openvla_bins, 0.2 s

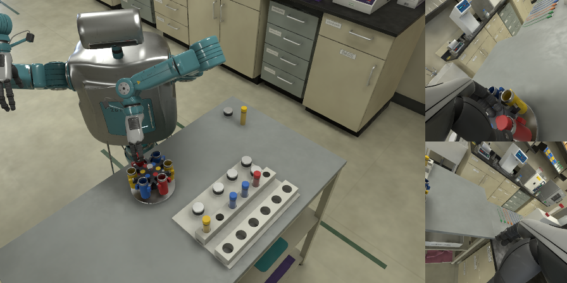R -633 -148 1134, -1 71 70, 11 70 -71, 96, tips 15 -12 123, 21 106 124, 4 106 125. L -260 39 1208, -2 72 70, -28 -67 69, 35, tips 15 -22 124, 21 -72 126, 4 -72 125. Base. Camera 1016, 1 -71 -70

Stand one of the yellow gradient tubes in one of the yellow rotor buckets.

128 128 128 128 128 128 255 128 128 128 128 128 128 128 128 128 139 123 107 128 131 130 91 128 127 128 128 128 128 128 128 128 128 128 128
